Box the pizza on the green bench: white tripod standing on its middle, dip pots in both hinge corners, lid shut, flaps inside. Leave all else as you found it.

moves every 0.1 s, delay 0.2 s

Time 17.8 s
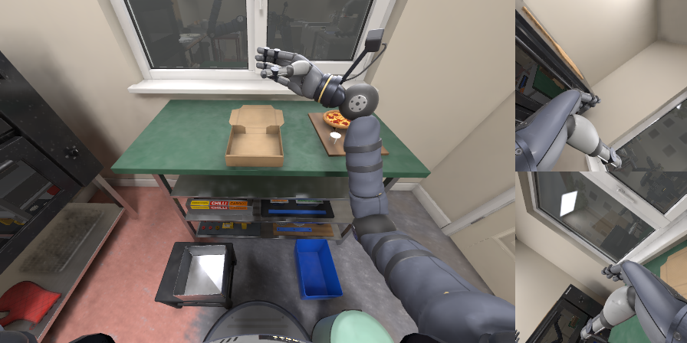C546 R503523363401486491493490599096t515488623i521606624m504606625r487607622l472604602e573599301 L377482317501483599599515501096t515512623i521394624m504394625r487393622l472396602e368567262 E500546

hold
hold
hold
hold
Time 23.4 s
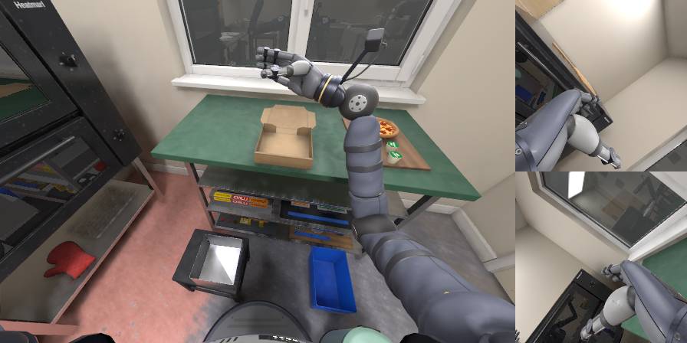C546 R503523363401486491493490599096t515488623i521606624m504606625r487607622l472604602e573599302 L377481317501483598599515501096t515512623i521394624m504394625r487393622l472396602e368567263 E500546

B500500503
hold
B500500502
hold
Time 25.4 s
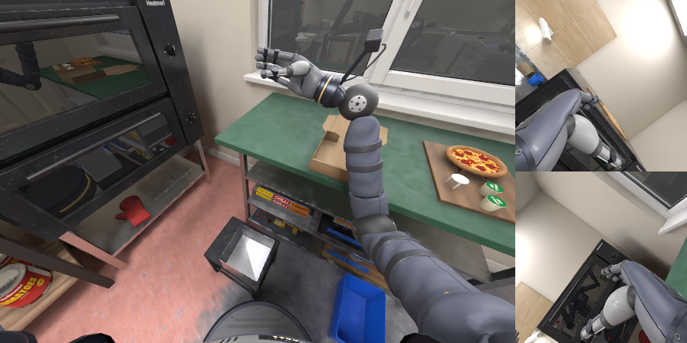C546 R503523363401486491493490599096t515488623i521606624m504606625r487607622l472604602e573599302 L377481317501483598599515502096t515512623i521394624m504394625r487393622l472396602e368567263 E500546

B504500548
B503500533
R502499500 L501499500 B502500516
R503500501 L502499502
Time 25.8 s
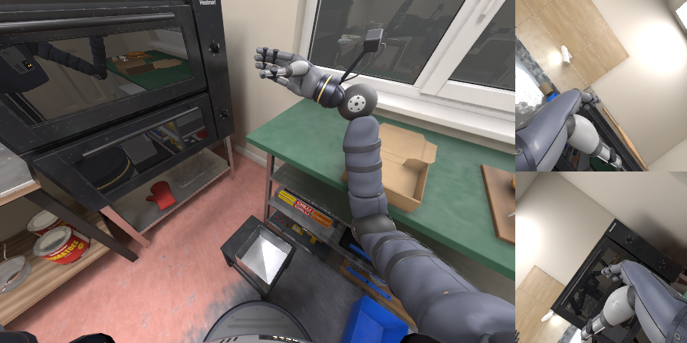C546 R503523363401486491493490599096t515488623i521606624m504606625r487607622l472604602e573599302 L377482317501483598599515501096t515512623i521394624m504394625r487393622l472396602e369567264 E500546

hold
hold
L500500499
hold
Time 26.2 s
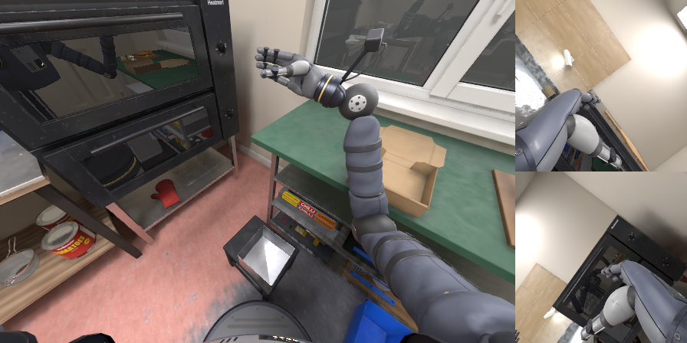C546 R503523364401486491493490599096t515488623i521606624m504606625r487607622l472604602e573599302 L377481317501483598599515501096t515512623i521394624m504394625r487393622l472396602e368567263 E500546

hold
hold
Lt502499500i500499499
Lt527482502i501494497m500494499r500498500
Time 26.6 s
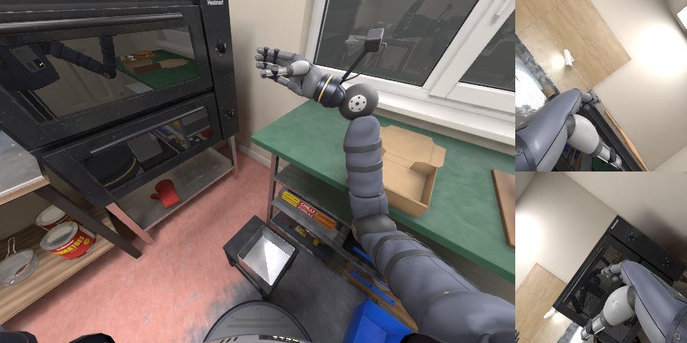C546 R503523364401486491493490599096t515488623i521606624m504606625r487607622l472604602e573599302 L377481317501483598599515501096t515512623i521394624m504394625r487393622l472396602e368567263 E500546

Lt554452492i503477488m500480496r499489496l498497498
Lt557424473i504470481m500466488r497476488l495493495
Lt525411455i504473480m500466484r496472483l491486489
Lt489428458m501478486l490484486
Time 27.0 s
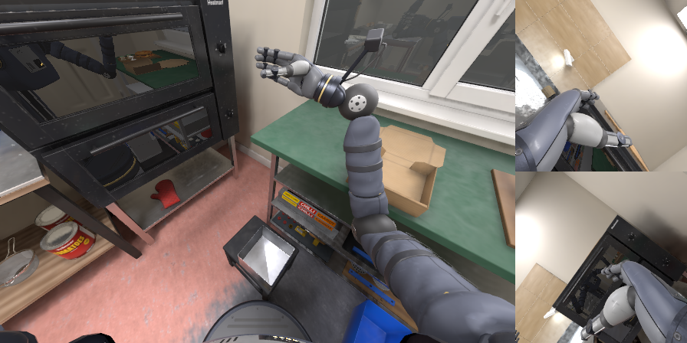C546 R503523364401486491493490599096t515488623i521606624m504606625r487607622l472604602e573599302 L377481317501483598599515501072t577454609i524369610m504366618r486376614l469393601e368567263 E500546

Lt477458475m501490491r498488490
Li501497496m500494493r499492492l497496495
Lm500495494r499494494l499500499
Rt502501500i500501499 Lt496498500i501497496
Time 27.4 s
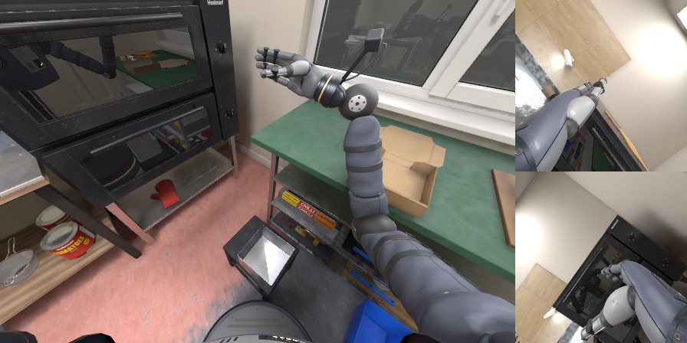C546 R503523364401486491493490599096t515488623i521606624m504606625r487607622l472604602e573599302 L377481317501483598599515501029t559398575i526359600m505350606r483359601l461380589e368567263 E500546

Rt527518502i501506497m500506499r500502499 Ll499496495
Rt554548492i503523488m500519496r499511496l498503498 Lt499499499
Rt557576473i504530481m500534487r497525488l495507495
Rt525589455i504527480m500534484r496529483l491514489
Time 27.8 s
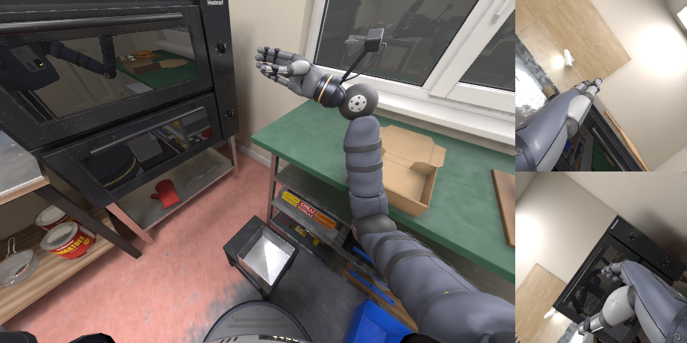C546 R503523364401486491493490599088t557516622i523620617m504619623r487614619l471605602e573599302 L377481317501483598599515501030t556396575i527356597m504347602r482355598l461380589e368567263 E500546

Rt489573458m501526482r497520487l490516485
Rr498510492l493512488
Rt482517491i501503496m500507493r499508492l497505494
Rt491505499i501503496m500503497r499506493
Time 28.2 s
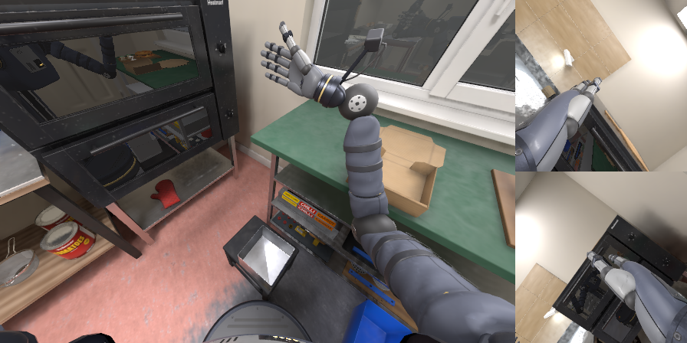C546 R503523364401486491493490599031t564599576i526640601m505650605r483639604l462619590e573599302 L377481317501483598599515501029t556396574i527356596m504347602r482355598l461380589e368567263 E500546

R503501499t496502500l499504495 L502501501
R511502497499502499500l499504495 L505503503499501499500
R523505494497505498500t501500500 L510505506498503499500
R536507490495507498500 L516508510497504499500
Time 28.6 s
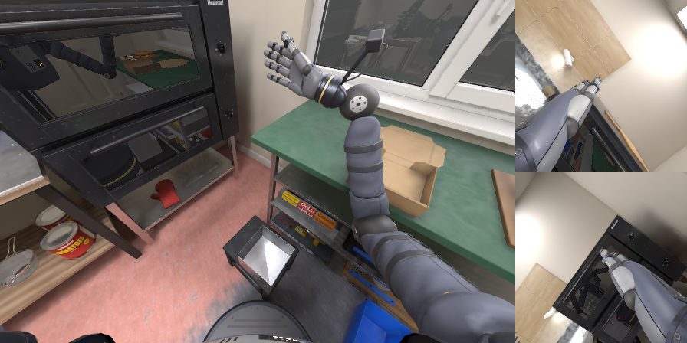C546 R507523363401487494495491599029t556604575i527643597m504653602r482645597l461620588e574600301 L378482318502484599599514500029t556396574i527356596m504347602r482355598l461380589e368567263 E500546

R544510487494508497500t499500500 L522511514495505498500
R548511487494509496500t497501500 L525513517494506497500
R549511487494509496500 L527515518494506497500
R549511486493509496500t499501500 L528516518494507497500
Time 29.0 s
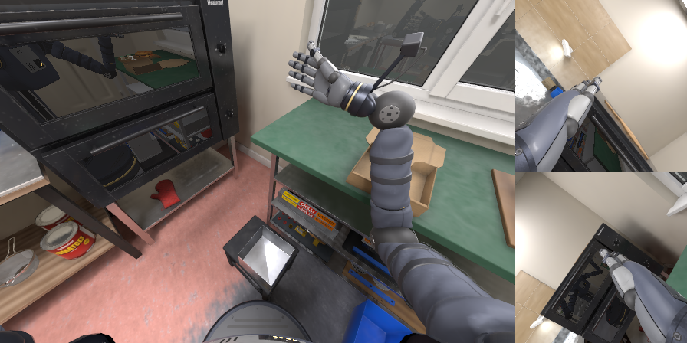C546 R526528358401492508508500600029t555604575i527643597m504653602r482645597l461621588e587602294 L388488325510491599599510491029t556396574i527356596m504347602r482355598l461380589e368564265 E500546

R549511486493509496500 L528515519494507497500e504495513
R549510486494509496500 L527515519494507497500e506496515
R549511487494509496500t498501500 L527515519494507497500e508500519
R548511487493510496500t496501500e524500473 L528516519494507497500e511501522
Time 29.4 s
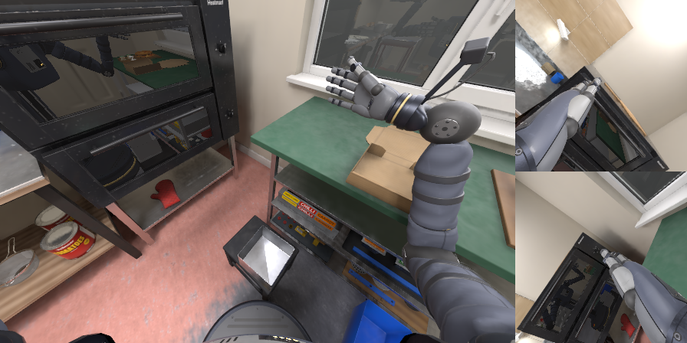C546 R545533353402498521521508597029t556604575i527643597m504653602r482645597l461621588e602603282 L399494332518498598598505482029t556396574i527356596m504347602r482355598l461380589e370563271 E500546

R548511487493510496500 L528516519494507497500e512502522
R549510487494509496500t501500500 L527516519494507497500e514503522
R549510487494509496500t503499500 L527515519494507497500e514503521
R548511487493509497500t503499500 L528515519494507497500e514503520
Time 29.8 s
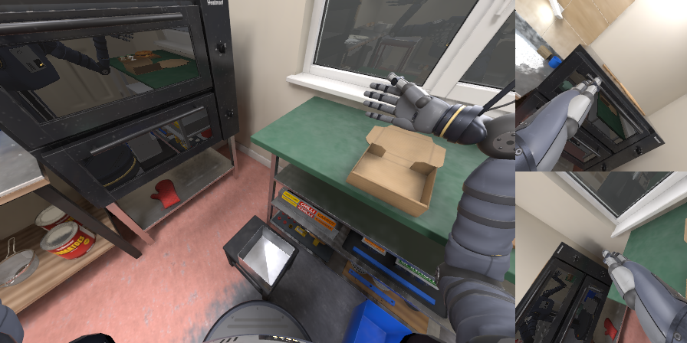C546 R570538347407508537538517591029t553605575i527643597m504653602r482645597l461621588e612602270 L413503341530506595595497470029t556396574i527356596m504347602r482355598l461380589e375563280 E500546

R548511487493509497500 L528516519494507497500
R549511487494510496500 L527516520494507497500
R548511487494510495500 L527516520494507497500
R548511487493509496500 L527516519494507497500
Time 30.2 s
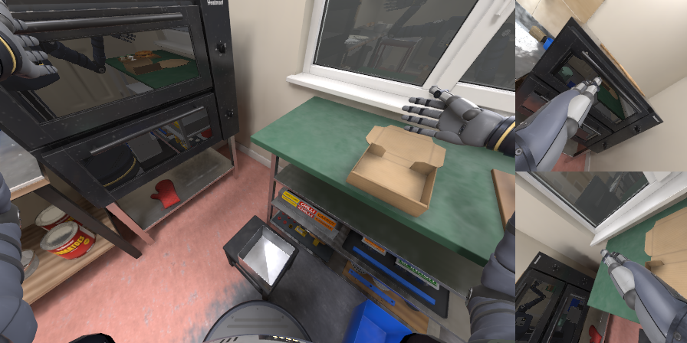C546 R592544342415517549552523582029t555604575i527643597m504653602r482645597l461621588e618601259 L426510350540513591591490461029t556396574i527356596m504347602r482355598l461380589e382565289 E500546

R548511487493509496500 L528516519494506497500
R548511487493510496500 L528516519494506497500
R548511488493510496500 L527515519494507497500e514506512
R548510488493510496500 L527516520494507496500e515504511
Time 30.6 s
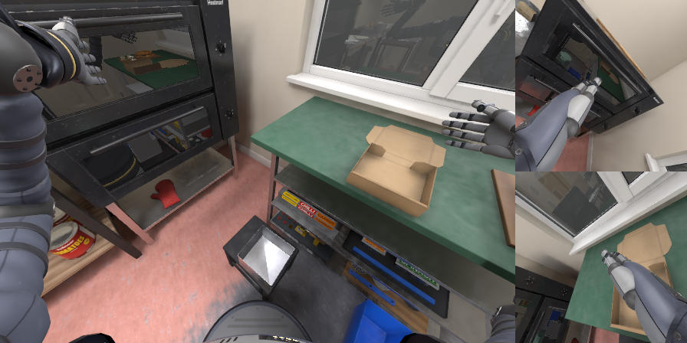C546 R611548338423526558563527573029t555604575i527643597m504653602r482645597l461621588e621599251 L437516357548518586587483454029t556396574i527356596m504347602r482355598l461380589e390568297 E500546

R548510487494510496500 L527516520494507496500
R548511487494509496500 L527516519494507497500
R548511488493509496500 L528516519495507497500
R548511488493510496500 L528516519495507497500
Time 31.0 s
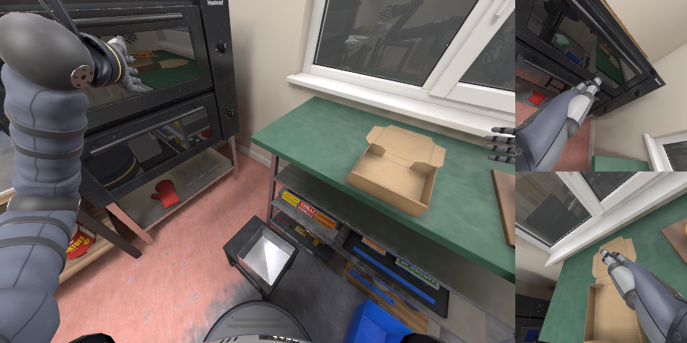C546 R633553332433536565574530560029t555604575i527643597m504653602r482645597l461621588e624596246 L449523366558523578581473447029t556396574i527356596m504347602r482355598l461380589e397571302 E500546

R547511488493510496500 L527516520494506497500
R547510488493510496500 L527516520494506497500
R548511488493510496500 L527516520494507497500
R548511488493510496500 L527516519494507497500e515503507
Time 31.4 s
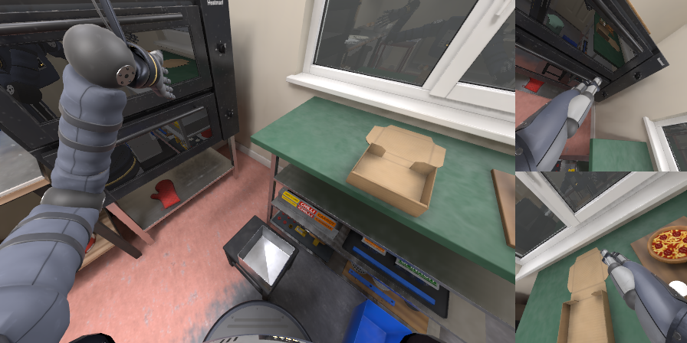C546 R657559327447548570585531543029t555604575i527643597m504653602r482645597l461621588e627592243 L464532376568526568573464441029t556396574i527356596m504347602r482355598l461380589e405574306 E500546

R547510488494510496500 L527517519494507497500
R547510488494511496500 L527516519494506497500
R548511488493511496500 L528516520494506497500
R548511488493510496500 L528516520495507497500
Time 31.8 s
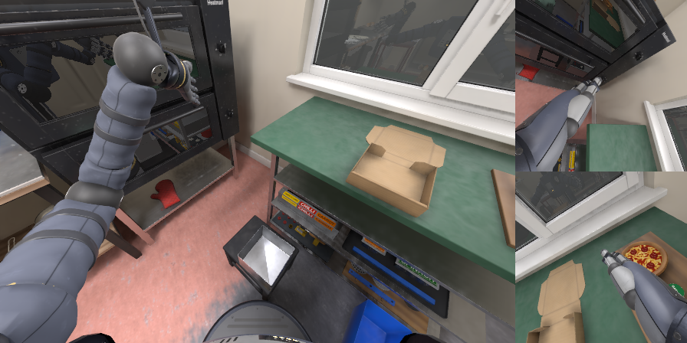C546 R676564322459556572591530529029t555604575i527643597m504653602r482645597l461621588e631586241 L475538383575529559565456438029t556396574i527356596m504347602r482355598l461380589e413575309 E500546

R548511489493510496500 L527516520495507497500
R547510489493510495500 L527516520494506497500
R546512489494510496500 L527516520494506497500
R544515492495509496500e508479500 L527517519494506497500
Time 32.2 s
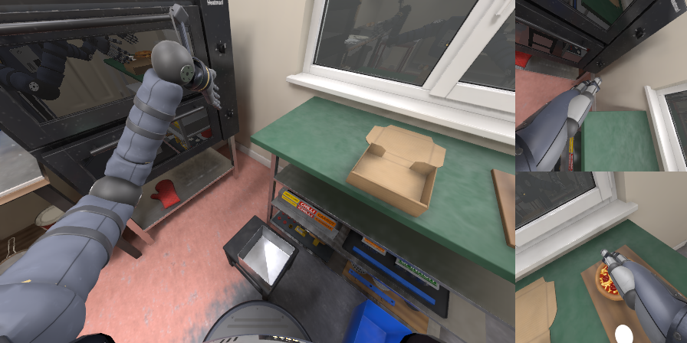C546 R698569317473566570596526512029t555604575i527643597m504653602r482645597l461621588e634578241 L487545392582530548556448436029t556396574i527356596m504347602r482355598l461380589e422576313 E500546

R540518496496507497500 L527516519495506497500e516493506
R534522499497505498500 L525514518495506497500e509487506
R528526503 L520512515495505497500e509488505
R523527506 L516510512496504498500
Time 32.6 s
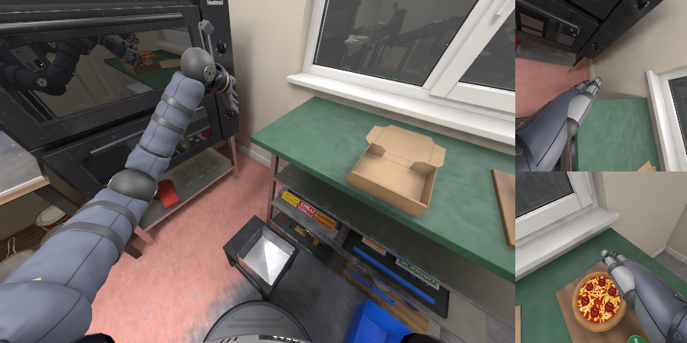C546 R717579314483572568597523500029t555604575i527643597m504653602r482645597l461621588e637569242 L501553400588529536547439436029t556396574i527356596m504347602r482355598l461380589e430573315 E500546

R519524506500501499500 L513508510497503499500
R514518504 L510505507498502499500
R509511502 L506503504
hold
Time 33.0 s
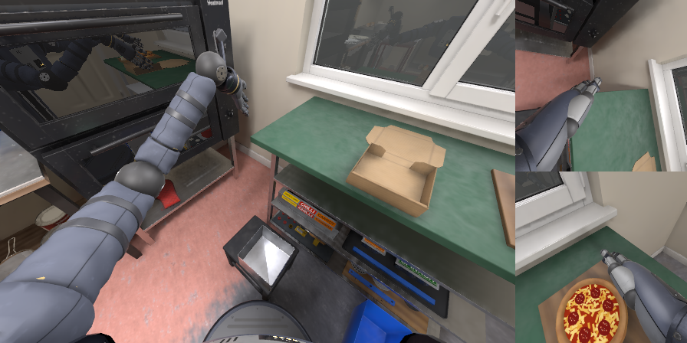C546 R724588316483572567597522500029t555604575i527643597m504653602r482645597l461621588e638563246 L506556404590529531543436437029t556396574i527356596m504347602r482355598l461380589e435570317 E500546

L499500500500500500500
hold
hold
hold
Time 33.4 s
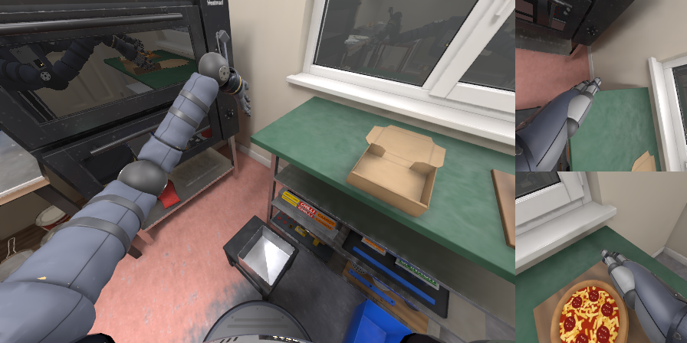C546 R725589316484572568598522500029t555604575i527643597m504653602r482645597l461621588e638563248 L506556404591529531542435437029t556396574i527356596m504347602r482355598l461380589e435570317 E500546

R501508501
R501515502
R501519503
R501518503
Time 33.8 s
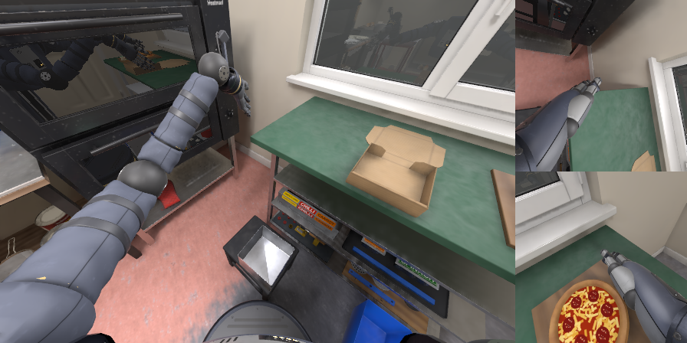C546 R726593317484572568597522500029t555604575i527643597m504653602r482645597l461621588e637564249 L506556404591529531542435437029t556396574i527356596m504347602r482355598l461380589e435570317 E500546

R497512503500498500500
R492505503500497500500
R489501503500497500500
R485500503500496501500
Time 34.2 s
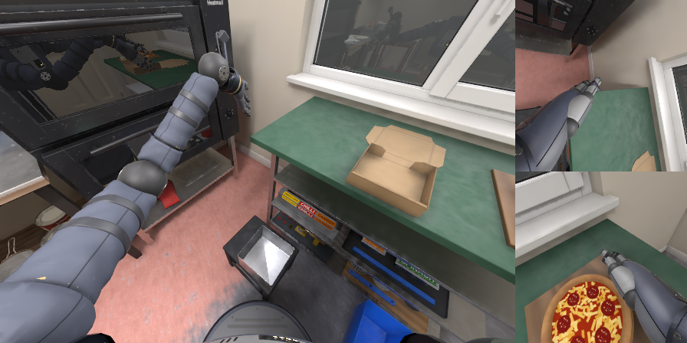C546 R724598318482572567598522502029t555604575i527643597m504653602r482645597l461622587e637566249 L506556404591529531542435437029t556396574i527356596m504347602r482355598l461380589e435570317 E500546

R479500502501497501500l499501498
R475499501501498501500l499501498
R473499500501498502500l499501497
R473498501502498502500l499501497
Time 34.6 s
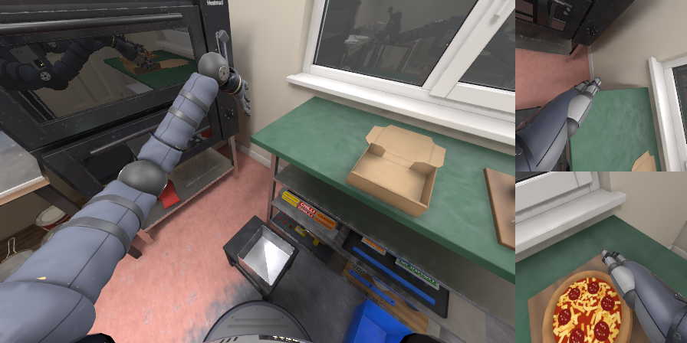C546 R716598319479572567597523506029t555604575i527643597m504653602r482645597l461622587e636574241 L506557404591529531542435437029t556396574i527356596m504347602r482355598l461380589e435570317 E500546

R473499501502498502500l499501497e493518484
R474499501501498502500l499501497
R473499500501498502500l499501497
R473499501501498502500l499501496
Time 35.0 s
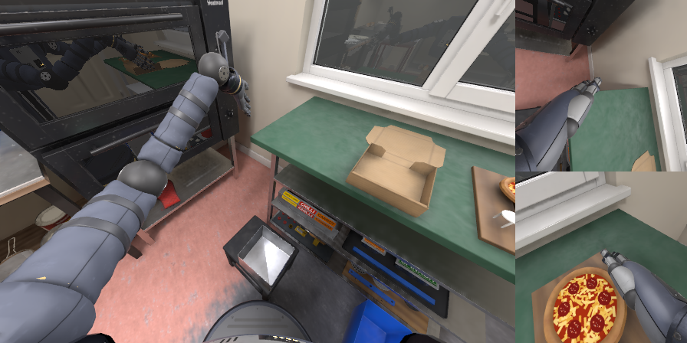C546 R703597319475570567596525510029t555604575i527643597m504653602r482645597l460623586e633582235 L506556404591529531542435437029t556396574i527356596m504347602r482355598l461380589e435570317 E500546

R474499501501498502500r500500501l498501495
R474498501501498502500l499501496
R478498501501498501500r500498503l500500499
R484499501501498501500r500496504l501499503
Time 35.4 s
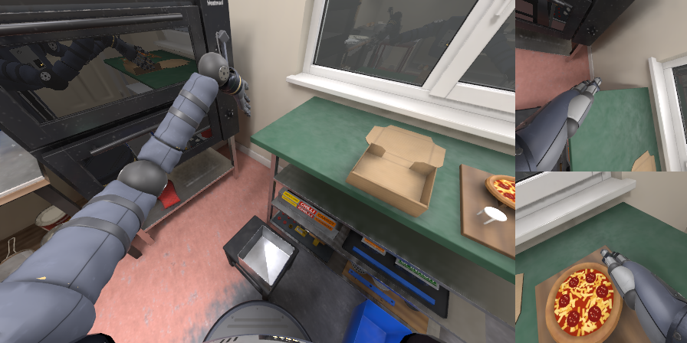C546 R693597319473568568596526512029t555604575i527643597m505654602r482648594l459624582e629588230 L506557404591529531542435437029t556396574i527356596m504347602r482355598l461380589e435570317 E500546

R491500500r500496504
Rr500497503l501498504
Rl500499502
Rl500500501
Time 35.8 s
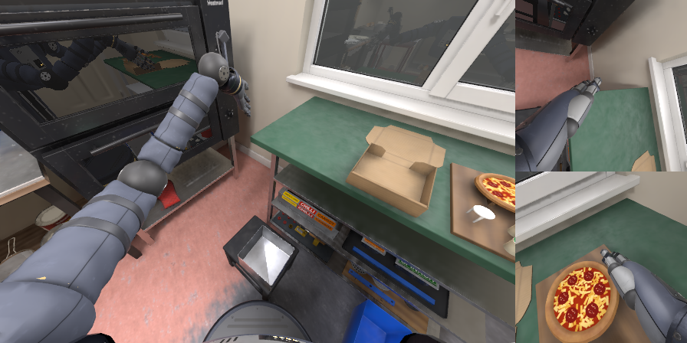C546 R688596319471568568595527514029t555604575i527643597m505654602r482645597l460622585e628591229 L506557404591529531542435437029t556396574i527356596m504347602r482355598l461380589e435570317 E500546

hold
hold
R494500499
R488500498
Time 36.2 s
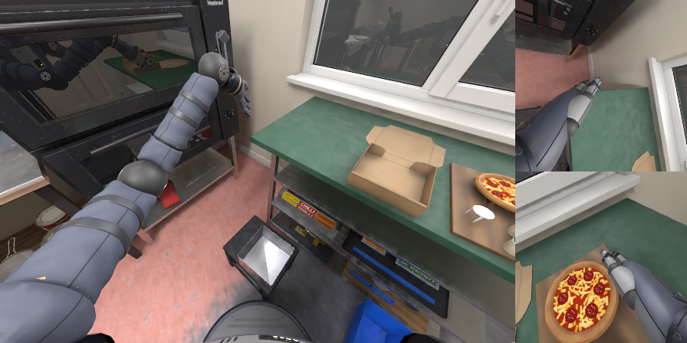C546 R688596319471568568595527514029t555604575i527643597m505654602r482645597l460623585e628591229 L506557404591529531542435437029t556396574i527356596m504347602r482355598l461380589e435570317 E500546

R486500498r501498503
R488498498l500501499
R495493497501501501500r501497503
R501487495502502502500r500499501l500499500
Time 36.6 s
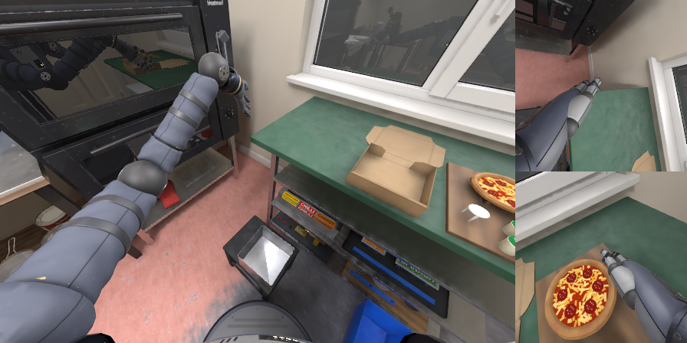C546 R684596318471568568595527514029t555604575i527643597m505654602r482646597l460623585e626593227 L506557404591529531542435437029t556396574i527356596m504347602r482355598l461380589e435570317 E500546

R501482496504504505500r500499501l500499501e503495499
R498480497506507508500r500501499
R496478497507509509500 L500500500
R495476497508510510500r500501499
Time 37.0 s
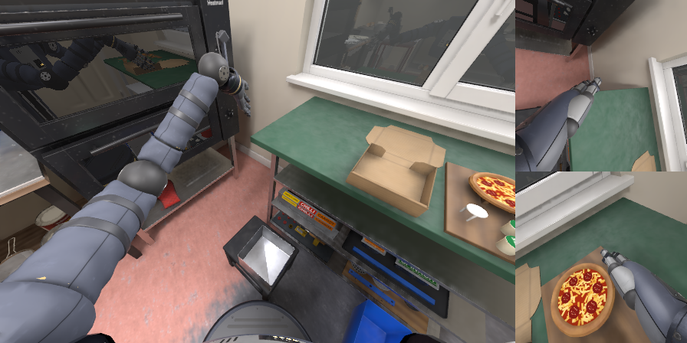C546 R683589317471561573594533509029t555604575i527643597m505654602r482644599l460623585e627592227 L506556404591529531542435437029t556396574i527356596m504347602r482355598l461380589e435570317 E500546

R495476498509511511500
R495476498509511511500
R495479498508509510500
R496482498507508508500
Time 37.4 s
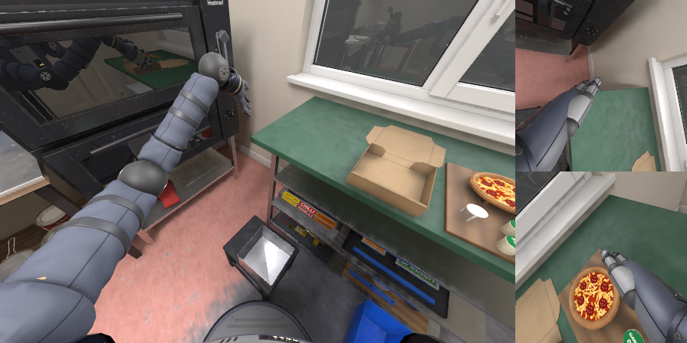C546 R682578316476547585588547499029t555604575i527643597m505654602r482645597l460623585e626593229 L506557404591529531542435437029t556396574i527356596m504347602r482355598l461380589e435570317 E500546

R497487499505506506500
R498491499503503503500
R499496500501501501500
R500499500
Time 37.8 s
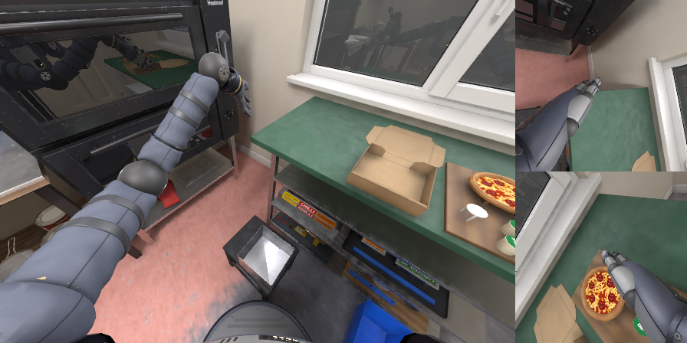C546 R680571316480538590583555496029t555604575i527643597m505654602r482645597l460623585e626594231 L506557404591529531542435437029t556396574i527356596m504347602r482355598l461380589e435570317 E500546

hold
hold
R499500500
R498500503 B500500498
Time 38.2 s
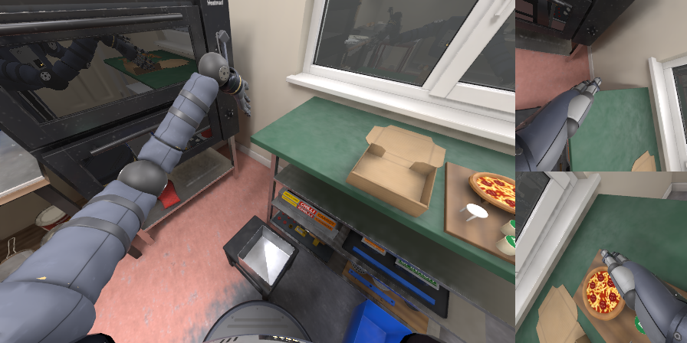C546 R680571316480538590583555495029t555604575i527643597m505654602r482645597l460623585e626594231 L506557404591529531542435437029t556396574i527356596m504347602r482355598l461380589e435570317 E500546

R498500504 L502500500500501500500 B500500496
R498499504501499500500 L506500500 B500500492
R497500505 L509500499500501500500 B500500488
R496500508500499500500 L510500499500501500500 B500500485
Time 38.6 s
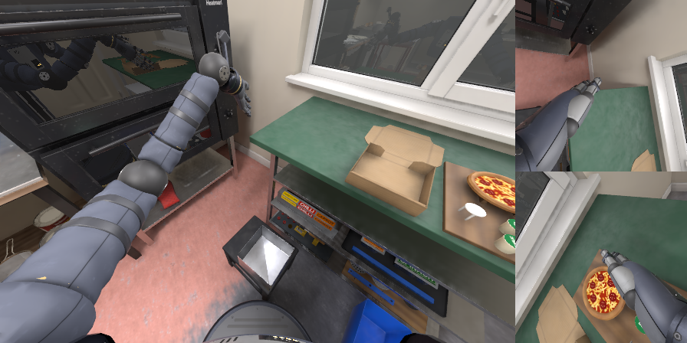C546 R680571317479537590583555496029t555604575i527643597m505654602r482645597l460623585e626594231 L508557404591529530542435436029t556396574i527356596m504347602r482355598l461380589e436570317 E500546

R494500512500498500500 L509500500500502500500 B500500484
R491500516500497500500 L506500500 B500500482
R489499519500497500500e504494503 L505499500 B500500480
R488499520500497500500e505493503 L506499499 B500500478
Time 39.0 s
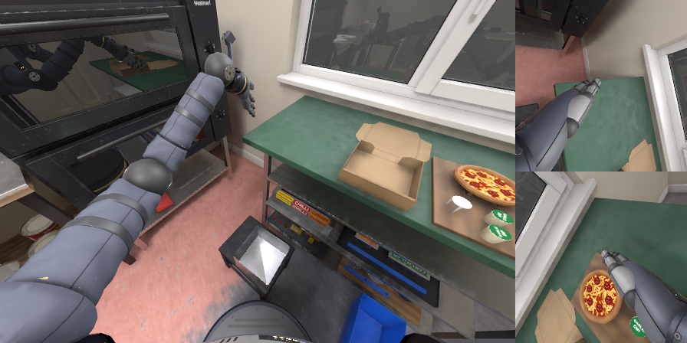C546 R676571323476537590583555499029t555604575i527643597m505654602r482645597l460623585e627593234 L511557404591529528540435435029t556396574i527356596m504347602r482355598l461380589e438569317 E500546

R487500521500496500500 L505499499500501500500 B500500478
R486500523500496500500 L503500500 B500500478
R484499525500496500500 B500500478
R484500524500496500500 B500500479
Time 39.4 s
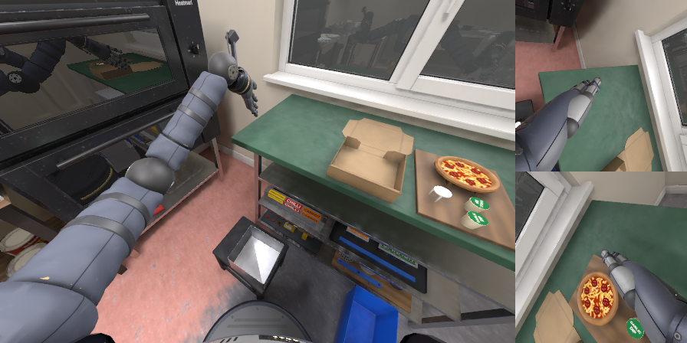C546 R671571332472538588583555503029t555604575i527643597m505654602r482645597l460623585e629590235 L513556404592529527540435435029t556396574i527356596m504347602r482355598l461380589e440569318 E500546

R484499523500496500500 L499500499 B500500480
R484500522500496500500 L497500499 B500500482
R485500521500496500500 L495500500 B500500484
R485499519500496500500 L494500501500499500500 B500500486
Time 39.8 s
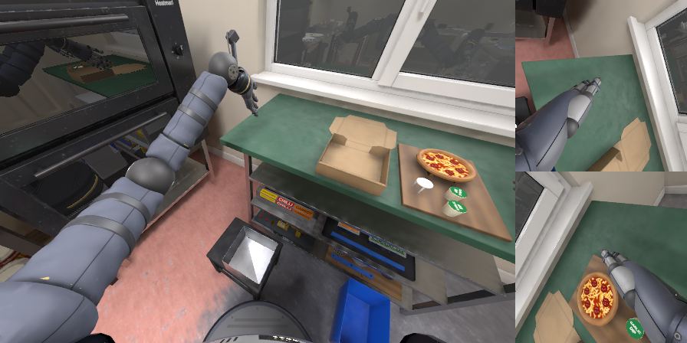C546 R663571343466538586583555509029t555604575i527643597m505654602r482645597l460623585e630586240 L513556404592529527540435435029t556396574i527356596m504347602r482355598l461380589e439569317 E500546

R486499517500497500500 L494500500 B500500489
R489499514500498500500 L493500500500499500500 B500500492
R491500511500498500500 L491499500500498500500 B500500496
R492500509501498500500e502495502 L490499500
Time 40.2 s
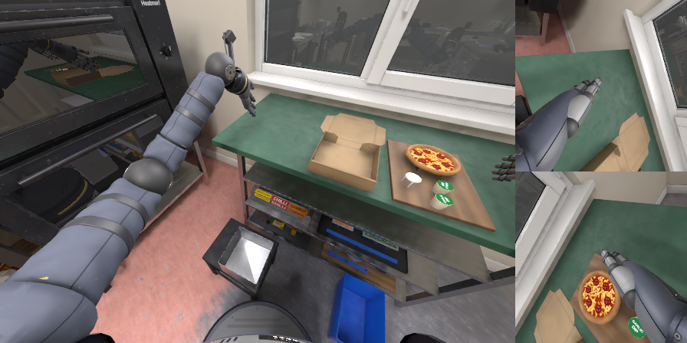C546 R658571350462538585582556512029t555604575i527643597m505654602r482645597l460623585e632583242 L510556404591529529541435436029t556396574i527356596m504347602r482355598l461380589e438569317 E500546

R493500508 L491500500500499500500
R495500505500499500500 L494500500
R497499503 L496500500
hold
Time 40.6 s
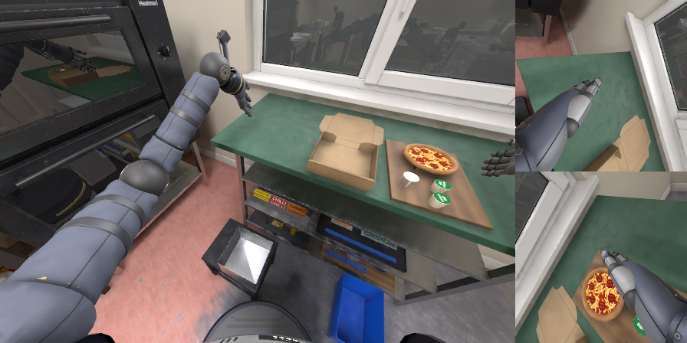C546 R655571353460537584582555514029t555604575i527643597m505654602r482645597l460623585e633581243 L507556404591529530542435436029t556396574i527356596m504347602r482355598l461380589e436570317 E500546

hold
hold
R499500501
B500500499
